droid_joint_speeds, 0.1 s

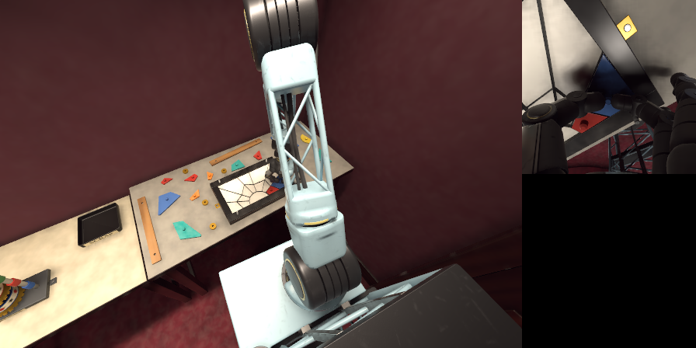R joints 2 34 -19 131 30 18 77, 510 -154 888, 0 -3 -100, -55 -83 2, 7, tips 0 -17 157, 30 97 176, 0 13 160, -30 94 177. Torso joints 561. Base. Head -24 52. Camera 9 173 1705, 57 -25 -79, -40 -92 0

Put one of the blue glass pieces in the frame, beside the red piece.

[0.00, 0.00, 0.00, 0.00, 0.00, 0.00, 0.00, 1.00, 0.000, 0.000, 0.000, 0.000, 0.000, 0.000, 0.000, 0.000, 0.000, 0.000, 0.000, 0.000, 0.000, 0.000, 0.000, 0.00, 0.00, 0.00]
